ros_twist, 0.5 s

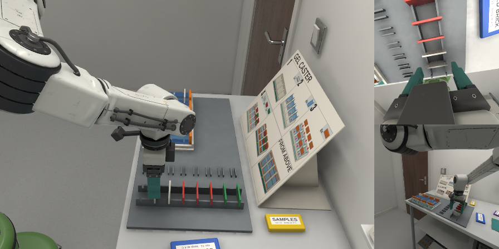R 638 -131 70, 0 0 -100, 0 -100 0, 72. Base. Camera 686 -802 707, 3 82 -57, 100 0 5

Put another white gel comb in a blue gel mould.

twist: {linear: {x: 0.003, y: -0.001, z: -0.050}, angular: {x: 0.00, y: 0.00, z: 0.00}}
gripper: {position: 0.072}
cmd_vel: {linear: {x: 0.000, y: 0.000}, angular: {z: 0.000}}
